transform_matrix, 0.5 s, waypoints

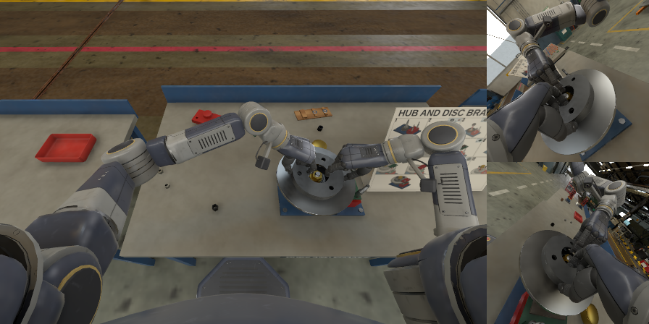R 381 -283 144, 3 17 -98, 16 97 18, 21, tips 15 24 124, 15 74 125, 6 45 63, -10 42 56, -22 41 51. L 397 -171 144, -3 -17 -98, 16 97 -18, 21, tips 15 -23 124, 15 -73 125, 6 -44 63, -10 -42 56, -22 -42 51. Base. Head 0 57. Camera 107 -4 654, 54 0 -84, 0 -100 0
right matrix: -0.987 0.158 0.028 0.381 0.160 0.972 0.174 -0.283 0.000 0.176 -0.984 0.144; gripper: 0.021; thumb: 0.015 0.024 0.124; index: 0.015 0.074 0.125; middle: 0.006 0.045 0.063; ring: -0.010 0.042 0.056; little: -0.022 0.041 0.051
left matrix: -0.987 0.156 -0.035 0.397 0.160 0.972 -0.175 -0.171 0.007 -0.178 -0.984 0.144; gripper: 0.021; thumb: 0.015 -0.023 0.124; index: 0.015 -0.073 0.125; middle: 0.006 -0.044 0.063; ring: -0.010 -0.042 0.056; little: -0.022 -0.042 0.051
base: 0.000 0.000 0.000
head: 0.002 0.999

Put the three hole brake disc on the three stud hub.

right matrix: -0.987 0.161 0.024 0.379 0.162 0.972 0.167 -0.283 0.004 0.169 -0.986 0.136; gripper: 0.005; thumb: 0.020 0.069 0.101; index: 0.024 0.023 0.099; middle: 0.006 0.044 0.063; ring: -0.010 0.043 0.056; little: -0.021 0.041 0.051
left matrix: -0.986 0.164 -0.037 0.397 0.168 0.967 -0.190 -0.172 0.005 -0.194 -0.981 0.136; gripper: 0.005; thumb: 0.020 -0.068 0.102; index: 0.024 -0.024 0.100; ring: -0.010 -0.041 0.058; little: -0.022 -0.041 0.051
base: 0.000 -0.001 0.000
